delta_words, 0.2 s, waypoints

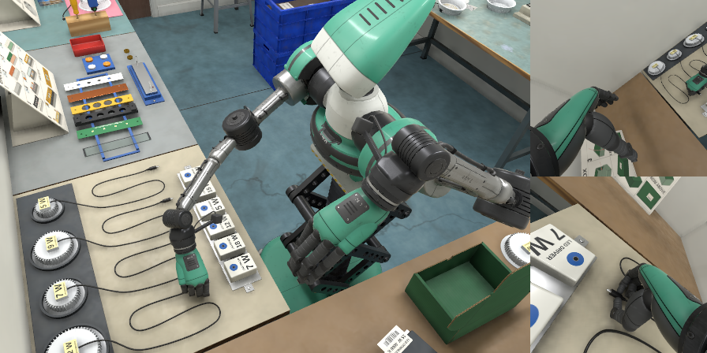R -130 1092 608, -1 100 1, 42 1 -91, 1, tips 17 34 107, 19 57 108, 6 43 74, -10 40 66, -21 40 59. L 126 583 395, 0 100 0, 90 0 43, 96, tips 15 12 123, 21 -106 124, 4 -106 125, -13 -107 122, -28 -104 102. Base. Camera 1089, 3 72 69, 100 -5 0

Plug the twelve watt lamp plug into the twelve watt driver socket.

R up 8 away 1 ccw 1 close 1t503520486i504481485m500500497r500500497l500500497 L right 0 tipaway 0 B500500501
